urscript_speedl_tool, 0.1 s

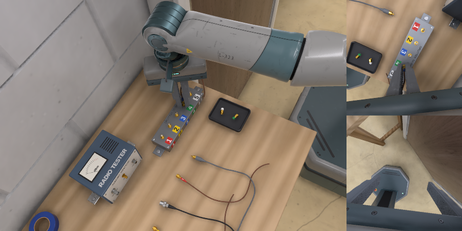R 237 472 675, 0 100 0, -24 0 97, 128. L -64 642 397, 1 100 1, -100 1 -6, 8. Camera 1562, -12 87 48, 99 14 0

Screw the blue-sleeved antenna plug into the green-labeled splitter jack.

speedl(in_tool([0.000, 0.000, 0.000, 0.00, 0.00, 0.00]), a=5) # right
rq_move(0) # right
speedl(in_tool([-0.001, 0.000, 0.000, -0.04, 0.05, 2.08]), a=5) # left
rq_move(255) # left
